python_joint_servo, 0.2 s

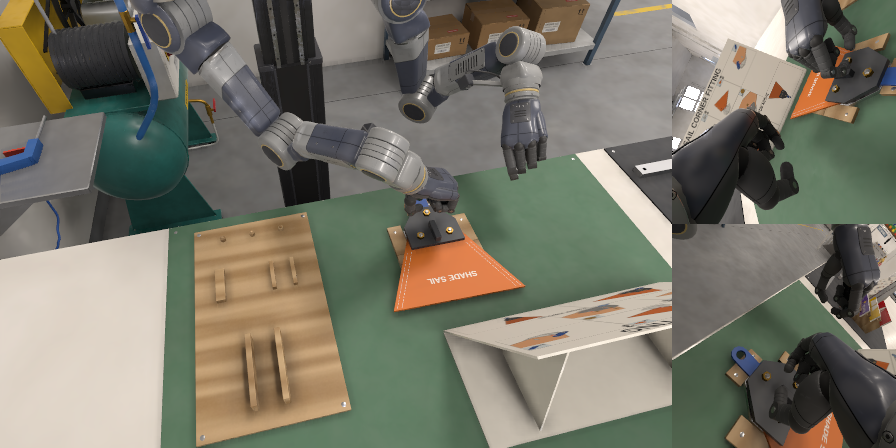R joints -48 47 17 69 23 -97 -61, 409 196 50, 0 3 -100, -20 98 3, 11, tips 18 29 107, 18 66 108, 6 44 74, -10 41 66, -22 39 60. L joints 93 21 -48 120 55 -90 -55, 400 375 95, 34 18 -92, -83 52 -20, 9, tips 18 -30 106, 18 -64 108, 6 -43 74, -10 -40 66, -21 -39 60. Torso joints 626. Base. Camera 909 -79 699, -61 11 -78, 22 98 -3
right.servo_j([-0.845, 0.815, 0.305, 1.202, 0.398, -1.688, -1.065])
right.gripper.move(0.011)
right.move_thumb(0.018, 0.029, 0.107)
right.move_index(0.018, 0.066, 0.108)
right.move_middle(0.006, 0.044, 0.074)
right.move_ring(-0.010, 0.041, 0.066)
right.move_little(-0.022, 0.039, 0.060)
left.servo_j([1.617, 0.368, -0.833, 2.100, 0.959, -1.574, -0.968])
left.gripper.move(0.009)
left.move_thumb(0.018, -0.030, 0.106)
left.move_index(0.018, -0.064, 0.108)
left.move_middle(0.006, -0.043, 0.074)
left.move_ring(-0.010, -0.040, 0.066)
left.move_little(-0.021, -0.039, 0.060)
torso.move(0.626)
base.move(0.000, 0.000, 0.000)

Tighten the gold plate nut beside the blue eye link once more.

right.servo_j([-0.809, 0.923, 0.272, 1.003, 0.450, -1.792, -1.338])
right.move_thumb(0.017, 0.029, 0.106)
right.move_index(0.017, 0.065, 0.107)
right.move_middle(0.006, 0.044, 0.075)
right.move_little(-0.021, 0.039, 0.060)
left.servo_j([1.618, 0.366, -0.833, 2.099, 0.959, -1.574, -0.970])
left.move_middle(0.006, -0.043, 0.073)
left.move_little(-0.021, -0.039, 0.059)
